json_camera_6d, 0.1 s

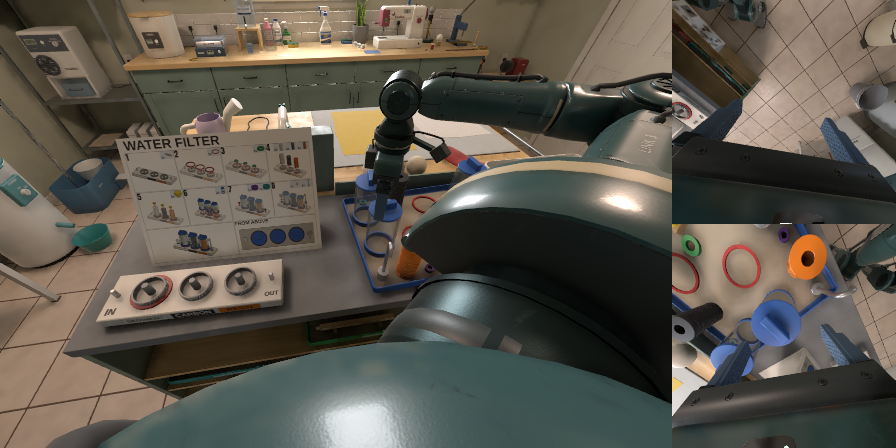R 100 -56 542, -1 70 72, -25 69 -68, 98. L -509 254 26, 0 70 72, -71 51 -49, 110. Base. Head -45 46. Camera 1403, 0 -70 -72
{"right": {"position": [0.100, -0.056, 0.542], "rotation": [0.967, 0.189, -0.168, -0.253, 0.690, -0.678], "gripper": 0.098}, "left": {"position": [-0.509, 0.254, 0.026], "rotation": [0.707, 0.507, -0.493, -0.707, 0.507, -0.493], "gripper": 0.110}, "base": [0.000, 0.000, 0.000], "head": [-0.784, 0.798]}

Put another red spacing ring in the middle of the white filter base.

{"right": {"position": [0.151, -0.067, 0.552], "rotation": [0.976, 0.165, -0.145, -0.219, 0.696, -0.684], "gripper": 0.098}, "left": {"position": [-0.509, 0.254, 0.027], "rotation": [0.707, 0.507, -0.493, -0.707, 0.506, -0.493], "gripper": 0.110}, "base": [0.000, 0.000, 0.000], "head": [-0.782, 0.798]}
